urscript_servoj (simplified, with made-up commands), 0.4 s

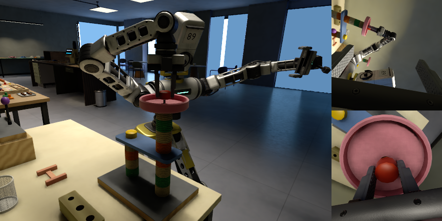R joints 155 53 -122 96 -52 110 -110, 359 -299 403, 0 0 -100, 53 85 0, 37. L joints -55 129 51 38 26 108 -161, 480 343 499, -1 -100 2, 14 2 99, 110. Torso joints 280. Base. Camera 873 -683 533, -77 58 -28, 60 80 2
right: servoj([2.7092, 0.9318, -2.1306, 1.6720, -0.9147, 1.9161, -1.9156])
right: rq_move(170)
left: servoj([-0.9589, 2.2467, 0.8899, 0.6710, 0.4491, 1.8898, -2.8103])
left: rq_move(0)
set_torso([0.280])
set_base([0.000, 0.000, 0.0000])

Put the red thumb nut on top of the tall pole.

right: servoj([2.7073, 0.9357, -2.1316, 1.6771, -0.9170, 1.9135, -1.9150])
right: rq_move(192)
set_base([0.000, 0.000, 0.0004])
